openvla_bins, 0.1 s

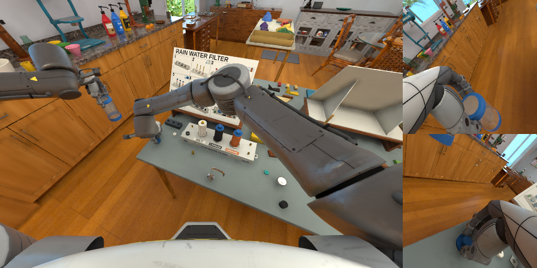R -243 26 723, 0 64 77, -18 -76 63, 18, tips 15 31 134, 26 67 136, 6 65 136, -11 43 71. L -438 -153 606, 0 64 77, 34 72 -60, 51, tips 13 -16 134, 26 -84 136, 7 -82 135, -11 -47 60. Base. Head 0 50. Camera 594, 0 -64 -77

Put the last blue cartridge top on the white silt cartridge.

130 124 123 128 128 128 2 128 132 127 127 126 127 128 126 128 128 128 126 128 128 128 128 128 128 88 128 128 128 128 128 128 128 128 128 128 128 128 128 128 128 128 128
